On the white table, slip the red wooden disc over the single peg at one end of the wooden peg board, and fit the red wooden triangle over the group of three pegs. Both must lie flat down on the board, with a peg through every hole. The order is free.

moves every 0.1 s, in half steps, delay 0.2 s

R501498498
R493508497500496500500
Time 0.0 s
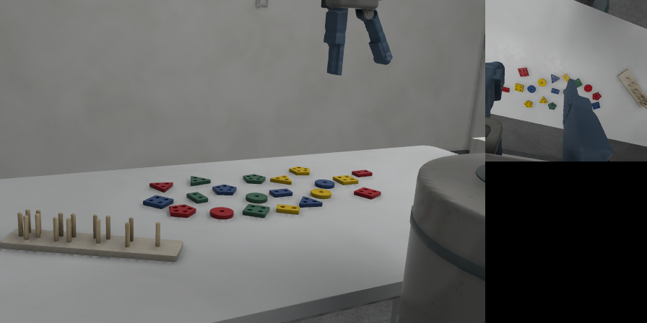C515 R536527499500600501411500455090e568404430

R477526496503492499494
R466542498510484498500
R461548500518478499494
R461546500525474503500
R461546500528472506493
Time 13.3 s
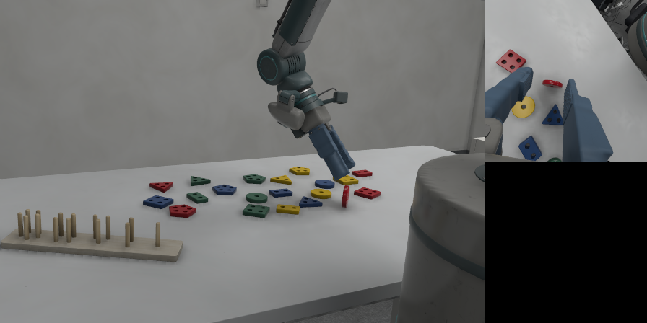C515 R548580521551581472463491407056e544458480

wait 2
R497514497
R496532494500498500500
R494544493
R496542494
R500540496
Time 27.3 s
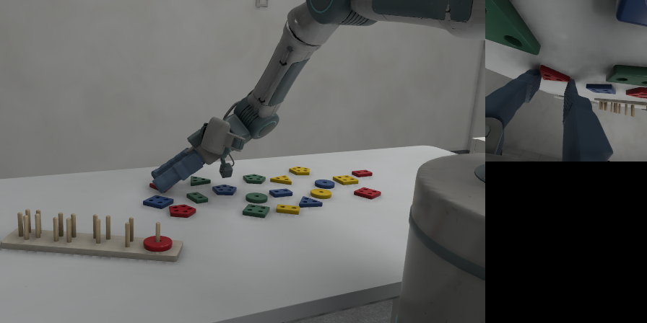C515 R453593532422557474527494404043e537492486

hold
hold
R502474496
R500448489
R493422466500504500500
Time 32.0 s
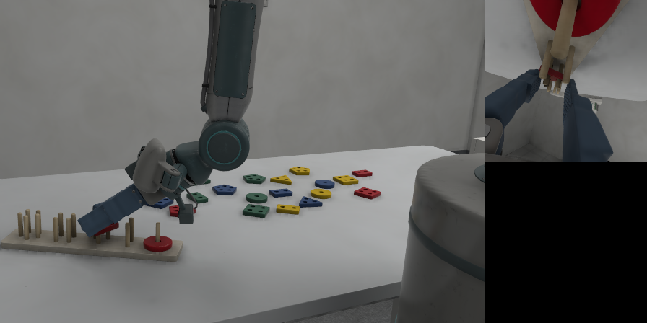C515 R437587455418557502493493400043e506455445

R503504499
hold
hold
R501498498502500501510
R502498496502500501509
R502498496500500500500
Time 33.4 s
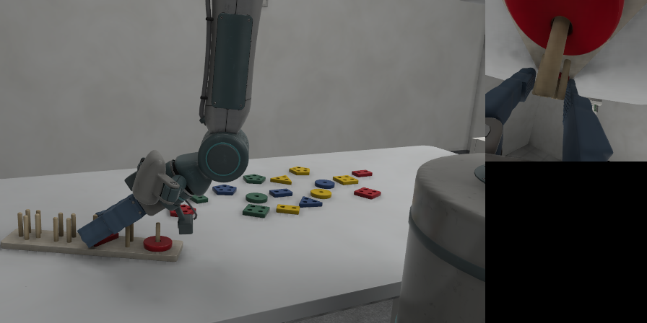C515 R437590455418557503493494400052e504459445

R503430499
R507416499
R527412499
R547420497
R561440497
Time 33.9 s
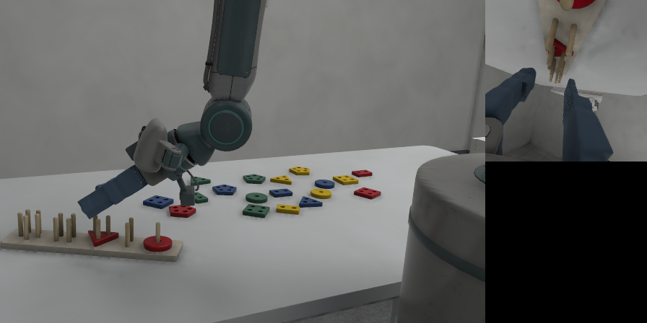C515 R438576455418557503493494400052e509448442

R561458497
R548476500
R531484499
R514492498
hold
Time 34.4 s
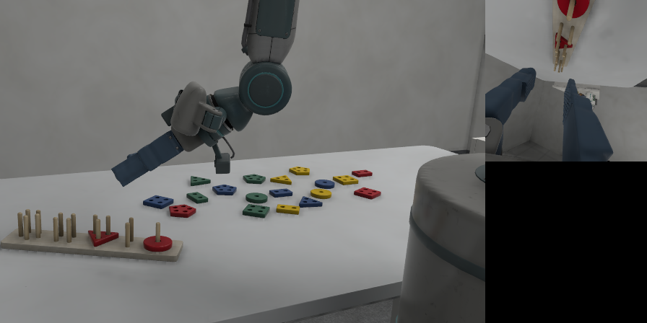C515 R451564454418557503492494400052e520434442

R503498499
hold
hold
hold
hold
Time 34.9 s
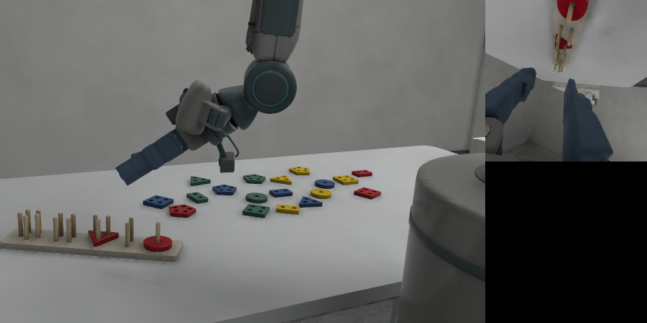C515 R452564454418557503493494400052e521433442

hold
hold
hold
hold
hold
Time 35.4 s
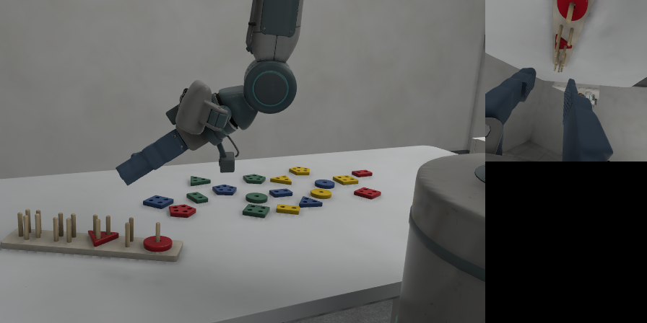C515 R452564454418557503493494400052e521433442

done
